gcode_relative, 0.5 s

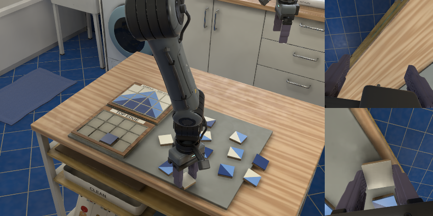R 97 -442 42, 0 0 -100, -77 -63 0, 44. L 451 106 253, 0 0 -100, 0 -100 0, 94. Base. Camera 58 -1202 849, -3 81 -59, 100 4 0

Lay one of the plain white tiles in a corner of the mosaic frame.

T1 G91 G1 X-59.1 Y90.0 Z25.4 A-0.1 B0.1 C8.2 S39.2
